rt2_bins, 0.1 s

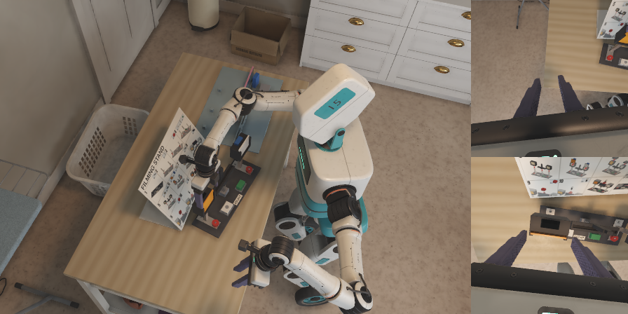R 503 49 239, 0 0 -100, -56 -83 0, 98. L 430 428 380, 43 -8 -90, -20 -98 -1, 39. Base. Camera 507 923 1780, -7 -56 -83, -100 10 2

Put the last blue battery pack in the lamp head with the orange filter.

0 124 116 136 128 128 128 139 128 128 128 128 128 128 178 128 128 128
